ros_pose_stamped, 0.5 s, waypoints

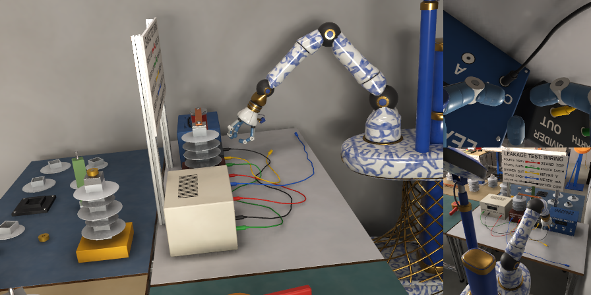R 667 32 94, 56 8 -83, -25 96 -8, 30, tips 0 -22 133, 19 11 132, -22 11 134. Base. Camera 403 2007 787, 15 -93 -34, -99 -13 -9
pose: {position: {x: 0.6671, y: 0.0323, z: 0.0944}, orientation: {x: -0.135, y: 0.946, z: -0.001, w: 0.293}}
gripper: {position: 0.0302}
thumb: {thumb_x: 0.0000, thumb_y: -0.0221, thumb_z: 0.1328}
index: {index_x: 0.0194, index_y: 0.0111, index_z: 0.1323}
middle: {middle_x: -0.0221, middle_y: 0.0114, middle_z: 0.1338}
base: {forward: 0.0000, left: 0.0000, turn_left: 0.000}

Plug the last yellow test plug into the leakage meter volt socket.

pose: {position: {x: 0.6650, y: 0.0308, z: 0.0971}, orientation: {x: -0.126, y: 0.950, z: -0.001, w: 0.286}}
gripper: {position: 0.0316}
thumb: {thumb_x: 0.0000, thumb_y: -0.0250, thumb_z: 0.1328}
index: {index_x: 0.0214, index_y: 0.0121, index_z: 0.1323}
middle: {middle_x: -0.0213, middle_y: 0.0124, middle_z: 0.1328}
base: {forward: -0.0002, left: 0.0000, turn_left: 0.000}
